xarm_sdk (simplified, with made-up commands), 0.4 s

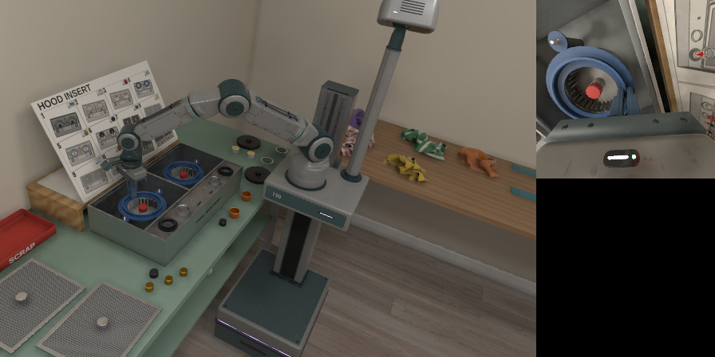R 463 -499 928, 0 0 -100, -28 -96 0, 5. Base. Camera 1362 277 1834, -79 -26 -56, -41 90 16
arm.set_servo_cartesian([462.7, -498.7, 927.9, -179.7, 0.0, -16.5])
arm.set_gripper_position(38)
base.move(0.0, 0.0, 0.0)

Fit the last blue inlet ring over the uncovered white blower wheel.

arm.set_servo_cartesian([462.5, -498.1, 927.7, -179.7, 0.0, -16.5])
arm.set_gripper_position(146)
base.move(0.0, -0.1, 0.0)
